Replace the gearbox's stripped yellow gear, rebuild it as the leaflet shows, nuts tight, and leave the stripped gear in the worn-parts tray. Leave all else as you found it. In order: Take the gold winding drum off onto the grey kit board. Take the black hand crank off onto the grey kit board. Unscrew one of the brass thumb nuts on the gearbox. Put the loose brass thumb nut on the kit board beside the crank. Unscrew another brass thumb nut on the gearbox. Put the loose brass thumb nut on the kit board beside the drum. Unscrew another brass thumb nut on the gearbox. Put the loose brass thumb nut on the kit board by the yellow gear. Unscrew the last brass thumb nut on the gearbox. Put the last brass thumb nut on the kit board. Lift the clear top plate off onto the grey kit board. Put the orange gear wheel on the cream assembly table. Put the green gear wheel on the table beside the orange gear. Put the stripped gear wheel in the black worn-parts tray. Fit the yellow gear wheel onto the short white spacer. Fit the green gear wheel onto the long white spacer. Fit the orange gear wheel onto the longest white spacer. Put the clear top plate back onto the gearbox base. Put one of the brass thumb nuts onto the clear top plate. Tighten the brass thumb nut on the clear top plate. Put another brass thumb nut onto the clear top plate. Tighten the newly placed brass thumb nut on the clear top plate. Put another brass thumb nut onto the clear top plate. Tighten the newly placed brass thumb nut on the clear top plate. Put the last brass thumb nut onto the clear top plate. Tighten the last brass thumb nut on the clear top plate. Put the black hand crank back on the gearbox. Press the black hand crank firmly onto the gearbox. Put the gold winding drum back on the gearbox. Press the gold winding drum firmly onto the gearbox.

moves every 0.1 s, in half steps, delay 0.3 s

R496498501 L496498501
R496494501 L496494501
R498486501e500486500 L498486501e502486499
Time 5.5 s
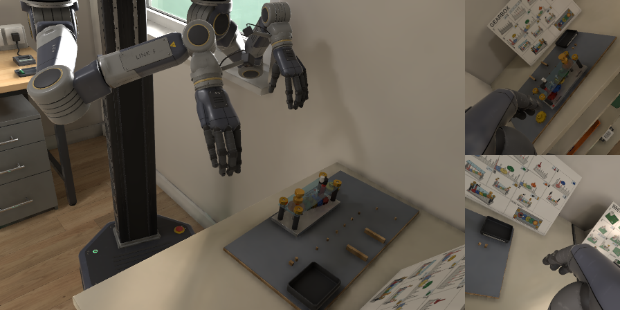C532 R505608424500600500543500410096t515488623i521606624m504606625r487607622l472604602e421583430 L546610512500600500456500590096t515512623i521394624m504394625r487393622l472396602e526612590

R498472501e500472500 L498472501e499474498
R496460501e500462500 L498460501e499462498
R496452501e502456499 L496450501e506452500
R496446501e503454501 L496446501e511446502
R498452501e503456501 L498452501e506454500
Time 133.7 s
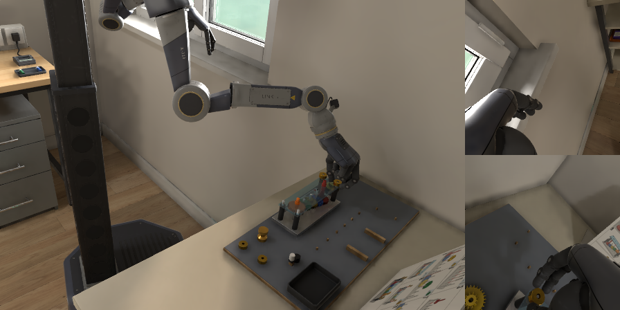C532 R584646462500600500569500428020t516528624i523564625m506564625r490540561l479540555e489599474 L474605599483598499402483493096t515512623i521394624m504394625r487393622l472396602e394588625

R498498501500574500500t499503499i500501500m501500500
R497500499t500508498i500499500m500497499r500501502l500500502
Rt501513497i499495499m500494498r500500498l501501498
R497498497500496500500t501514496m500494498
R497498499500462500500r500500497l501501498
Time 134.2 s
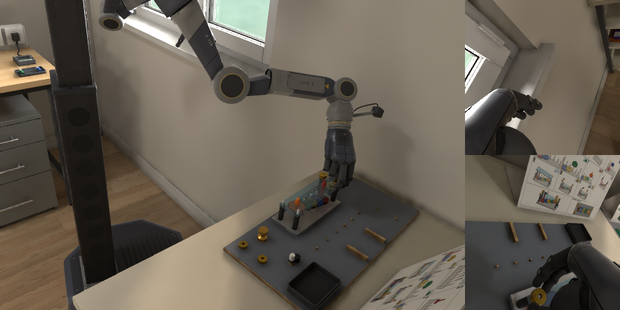C532 R585646462501600500493500400018t515531624i524564625m507564625r490540565l478539559e507589481 L475606599483598499402483493096t515512623i521394624m504394625r487393622l472396602e394588625

R497498499500418500500t501513496i500495499m499494498r500500497l500500498
R497496499500396500500l500500498
R499494496500392500500t500513496r500500497l500500498e414538470
R501496496499394498500t499513496m500495498l500501498
R502496495499396498500t499512496l500500498e446510456
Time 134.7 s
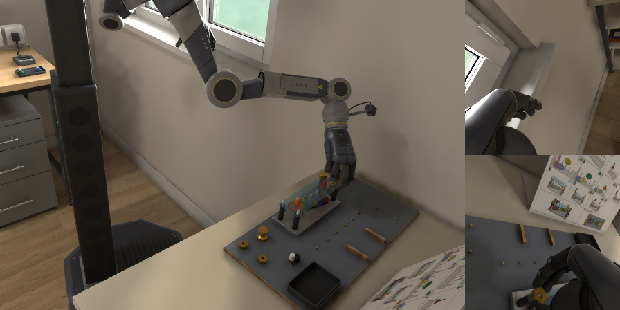C532 R584646462500600501533501406014t516533624i524562625m506563625r491540561l479540555e494597476 L474605599483598498402483493096t515512623i521394624m504394625r487393622l472396602e394588625

R501498496499428498500t499506498i499498499m500498499l501500500e468500454
R501500497t500499500i500501500m500501500r500500501l500499501
R501498497501524497500t500499500i500502500m500502500e509502518
R501496497500572500500t500498500i500504500m500504500l500500501e532498541
R500498500500598500500m500503500
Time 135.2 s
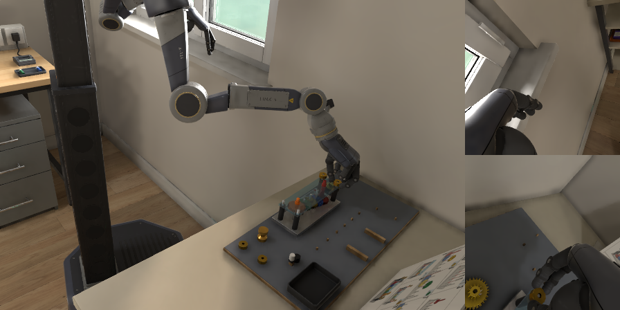C532 R584646462500600500592500460015t517532624i524561625m506562625r491540559l479540553e482600468 L474605599483598499402483492096t515512623i521394624m504394625r487393622l472396602e394588625

R499496503499608498500
R498498501498610501500
R499500498498610501500
R500500500500580500500t499500500r500500501l500500501
R498498501500534500500t499500500r500500502
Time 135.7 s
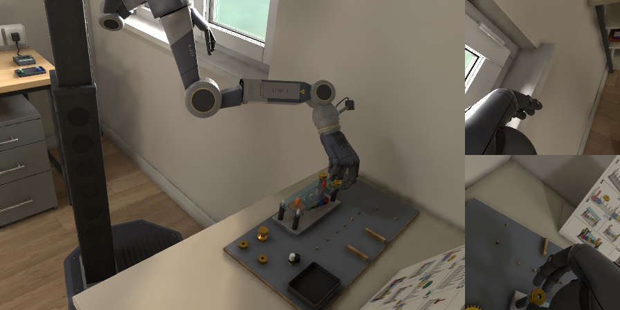C532 R584646462501600501538500408021t517529624i524565625m506565625r491540560l479540554e497595477 L474605599483598499402483493096t515512623i521394624m504394625r487393622l472396602e395588625

Rt499499500l500500502
R496496499t499499500i500501500r499500503l500499502
R498496501500500500500t499500500r499500504l500499504
R498498501t499504500i500497500m501496500r500500504
hold
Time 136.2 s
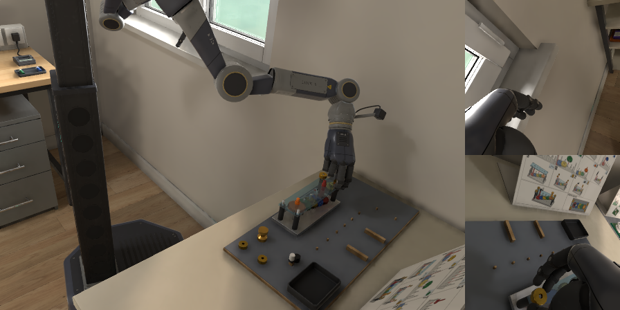C532 R584646462501600500492500400022t516528624i524565625m506565625r491540562l479540556e507589481 L474605599483598499402483493096t515512623i521394624m504394625r487393622l472396602e394588625

R497498499r500500501
R497498499500498500500i500501500m500501500
R497498499500470500500t500506498i499500500m499498499r500500498l501500498
R496496501500426500500t501509497i499498499m499497498r500500497
R496496499500400500500l501501497
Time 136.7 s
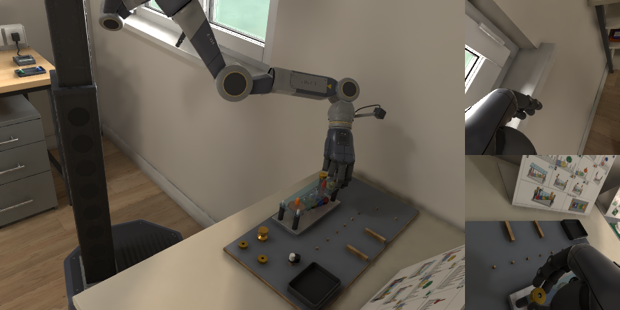C532 R584646462500600500492500400017t515530625i524563625m507563625r490540566l478539559e507589481 L474605599483598499402483493096t515512623i521394624m504394625r487393622l472396602e394588625

R497496497500392500500t500509497i500497499m500496498r500500497e412540468
R499496496499392498500t499510497i500496499m500495498r500500497l501500498
R501496496499394498500t498511497l500500498e443512459
R501496497499420498500t499505498i500498499m500498499r500500499l500500499e466500453
R501498497501464497500t501500500i500501500m500501500r500500502l500500501
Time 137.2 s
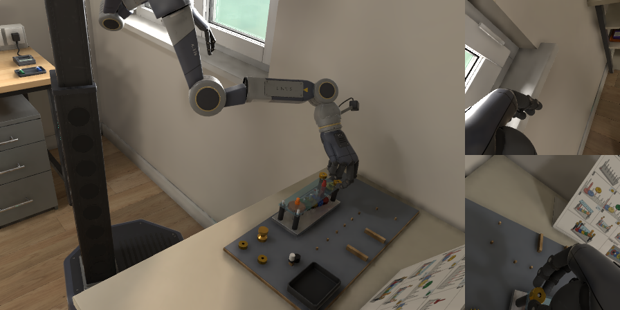C532 R584646462499600500565501424015t517533624i523563625m506563624r490540562l479540556e486600474 L474605599483598498402483492096t515512623i521394624m504394625r487393622l472396602e394588625

R501498497501516497500t500498500i500502500m500502500r500500502e506502511
R501496497502566499500e529500538
R500496500500596500500i499500500
R499496503500606500500i500499500
R498498501500610500500t500502499i500499500
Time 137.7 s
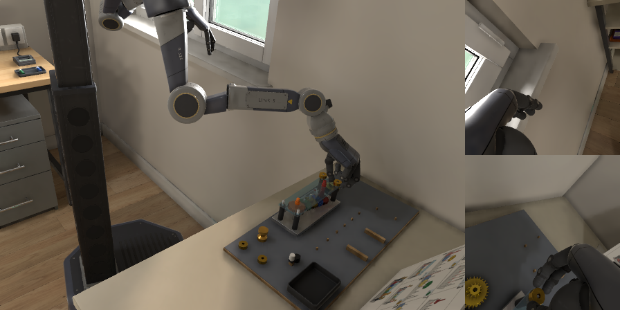C532 R584646462500600500586500448019t518530624i523564624m506563624r490540562l479540556e484601472 L474605599483598499402483493096t515512623i521394624m504394625r487393622l472396602e395588625

R498500501498610501500t500501500
R498498501498588501500t498499500i500503501m501502501r500500504l500499503
R498498501498544501500t499504499i500501500m501500500r500500503
R497500499t499509497i500497499m500497499r500501499l500501500
Rt500513496i500494498m500494498r500500497l501500497
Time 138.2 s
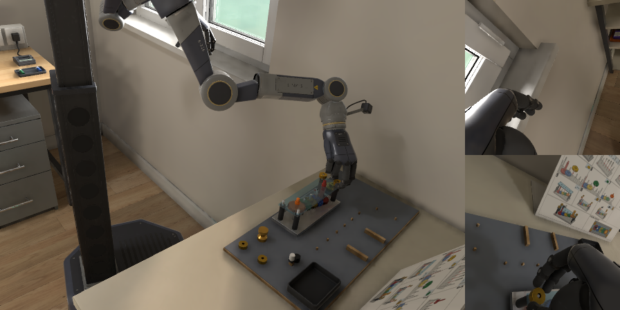C532 R584646462501600500504500400018t517530624i523563624m506564624r490540563l479540556e506590480 L474605599483598499402483493096t515512623i521394624m504394625r487393622l472396602e394588625

R497496497500478500500t500511497l501500497
R497496499500434500500m500496499r500500497l501500498
R497496499502404499500i499497500l500500498
R497494499502392499500t501511497r500500497l500500498
R499494496500392500500i499496499r500500497l500500498e421530471
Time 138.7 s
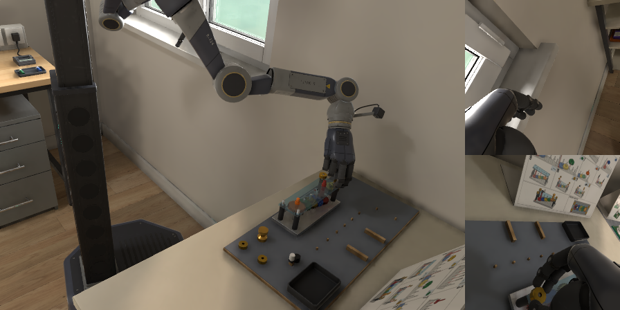C532 R584646462500600500506500400015t516533623i524562624m506563624r491540562l479539556e501594479 L474605599483598498402483492096t515512623i521394624m504394625r487393622l472396602e394588625

R502496495499394498500t500511497i499495499m500495499l500501498e438514459
R503498497499412496500t499507498i500497499m500497499l500500499e459502453
R499498498499454496500t500502499i500501500m500501500r500500501l500500501
R499498498501504497500t500500499i500502500m500503500
R502498499502556499500i500502500e525500533
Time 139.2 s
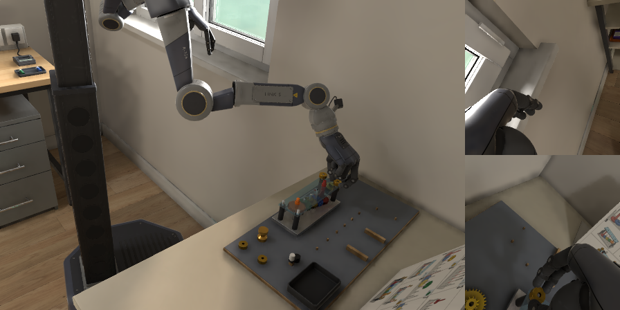C532 R584646462499600500587501450015t517532624i523562625m506562624r491540558l479540553e482600469 L474605599483598498402483493096t515512623i521394624m504394625r487393622l472396602e394588625

R502496499500590500500t499500500r500500501
R499496503500604500500
R498496501500608500500t500502500
R498500501500610500500
R499502498498596501500t501502499
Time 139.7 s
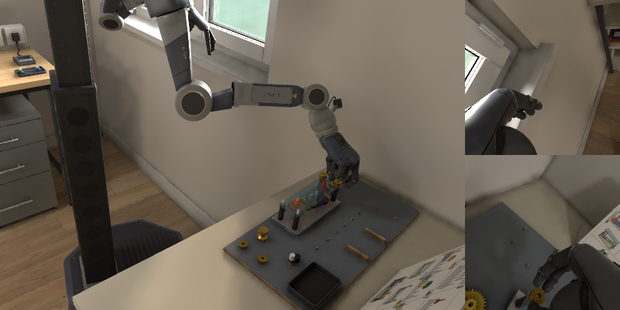C532 R584646462500600501563500422020t516530623i523564625m506565624r491540560l479540554e490598475 L474605599483598499402483493096t515512623i521394624m504394625r487393622l472396602e394588625

R497500499498554501500t501502499
Rt501503499
R496498499501502502500
hold
R497498499500500500500
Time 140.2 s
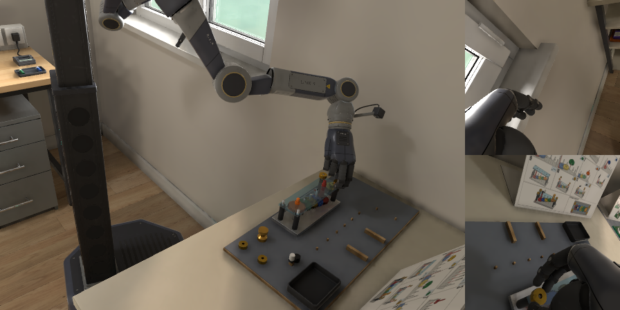C532 R584646462501600500492500400019t517531623i523564625m506565624r491540560l479540554e507589481 L475606599483598498402483493096t515512623i521394624m504394625r487393622l472396602e394588625

Rt498496501i500498501m500497501r499500506l500499506
Rt498500500i500501500m500499500l500499505
R499498496t499505499i500498499m500498499r499501502l500500502
R497498499500498500500t500513497i499495498m500495498r500500497l501501497
R497498499500484500500t501513497r500500497l501501497
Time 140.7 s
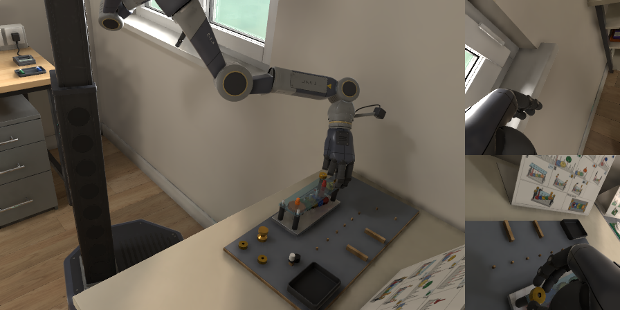C532 R584646462500600500492500400019t516530624i524564625m506564625r490539563l479539557e508589481 L474605599483598499402483492096t515512623i521394624m504394625r487393622l472396602e394588625

R497498499500444500500r500500497l501501498
R496496499500408500500i500496499m500495498r500500497l500500498
R497496499502394499500l500500498
R499496496502392499500t499511497i500495499r500501497l500500498
R501496496499394498500i499495499r500501497l500501498e434520465
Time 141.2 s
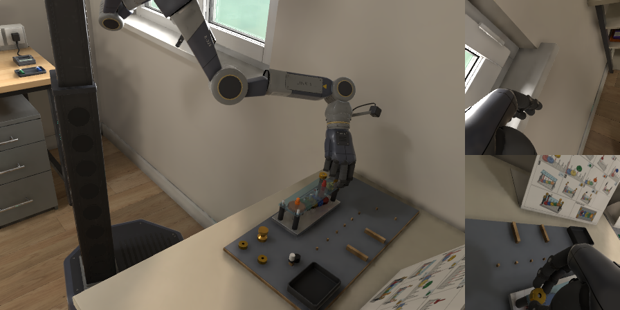C532 R584646462500600500521500402015t516532623i523562624m506562624r490540561l479540555e497596477 L474606599483598498402483493096t515512623i521394624m504394625r487393622l472396602e394588625

R503496497499406496500t499508498i499497499m500497499r500500499l500500499e454506451
R501498497499444498500t500503499i500499500m500499500r500499501l500500501
R499500498501492497500t500500499i500502500m500501500
R501498497501546497500t500499500i500503500m500502500e517500528
R500496500500586500500i500502500m500502500
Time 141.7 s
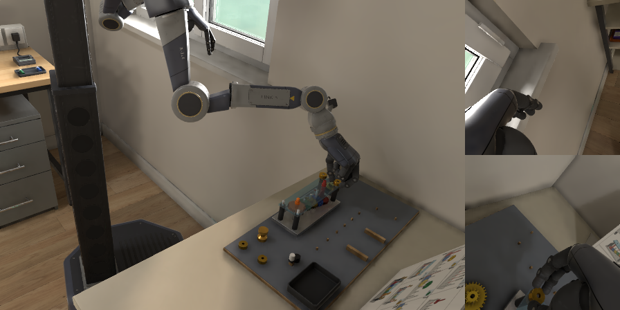C532 R584646462500600500591500458015t517531624i523561624m506561624r490540558l478540553e481600469 L474605599483598498402483492096t515512623i521394624m504394625r487393622l472396602e394588625

R499496503500604500500i501500500
R498498501500610500500i500499500
R498500501500610500500t500502499
R498498501498602501500t498500500i500499501m500498501r500501507l501499506
R498498501498562501500t498503499i500501500m500500501r500501506l501499505
